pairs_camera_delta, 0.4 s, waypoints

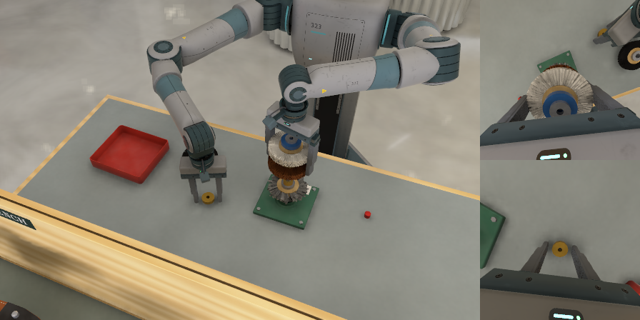R -98 115 1344, 4 67 74, -100 3 2, 60. L 136 -1 1197, 3 67 74, -79 -44 43, 116. Base. Camera 1082, -3 -67 -74

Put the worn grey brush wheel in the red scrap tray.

R: position x=+4 y=-38 z=-44 rotation rx=-2.9 ry=+0.2 rz=+0.7 grip=+68 | L: position x=+0 y=-60 z=-69 rotation rx=+0.0 ry=+0.0 rz=+0.0 grip=-7 | base forward=+0 left=+0 turn_left=+0.0
